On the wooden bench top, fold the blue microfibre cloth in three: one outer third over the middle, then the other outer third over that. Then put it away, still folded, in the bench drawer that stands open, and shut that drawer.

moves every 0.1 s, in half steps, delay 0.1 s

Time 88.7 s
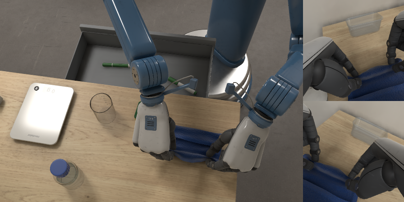C562 R503720321525597494479499402000t523554676i523577677m510564589r486561579l468559572e459647460 L533722316457590509520500598000t523445676i523420678m509436590r486439580l469441573e629718418

R511484552506498498500t499504499i500498499m500500501 L508480542504504499500m500501506r500502505l501502505
R511498552509498498500t499502500i500499500m500499502r500499501l501500501e481508515 L510498544507504499500m499501506r500502505l501501504
R511508545509498498500i500499500m499499504r500499503l501499503 L509510537507504499500i500500499m499500505r500501504l501501504
R507516531509498498500t499501500i500499500m499498506r500498505l501498504 L506516523507504499500t499500500i500499500m500500504r500501503
R504514515507496497500i500499500m500499506r500498505l501498505 L502514512506504498500m500500503r500500503l501501503
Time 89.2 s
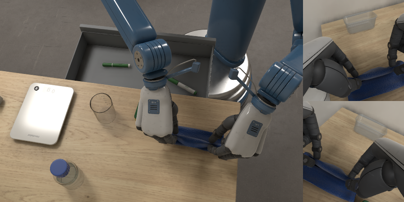C562 R506718333525597498480503402000t522554676i523579678m509563591r486560581l469558574e450647466 L536720326458590513522496597000t522446676i523420677m509438599r486442588l470444579e633718421

R502508506m500499506r500499505l501499504 Li500501500m500500502
Rt500501500i500499500m500500505r500499504l501499504 L500500503i500501500m500500502
Rm500500504r500499504
Rm500500503r500499503l501499503 Lr500501501
Rm500500503 Ll500500501
